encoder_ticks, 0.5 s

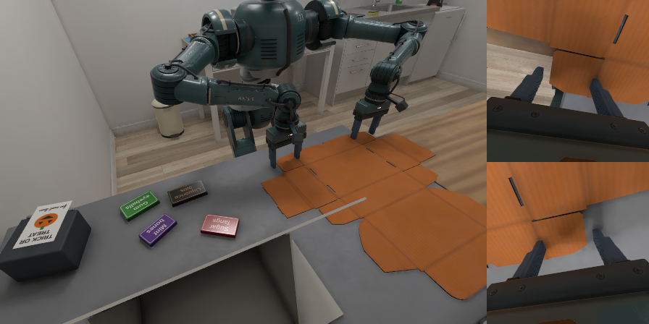R joints 83 45 -97 112 82 -79 68, 406 -155 14, 0 5 -100, 1 -100 -5, 77. L joints 82 48 -97 113 82 -78 66, 406 170 13, 0 -6 -100, -1 -100 6, 76. Torso joints 376. Base. Camera 903 -503 489, -72 30 -63, 42 91 -5
2990,2557,949,3327,2980,1151,2822,77,2986,2592,950,3337,2979,1162,2796,76,376,0,0,2048

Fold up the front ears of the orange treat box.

2982,2525,952,3315,2981,1154,2844,76,2991,2560,943,3327,2982,1163,2819,76,374,0,0,2048
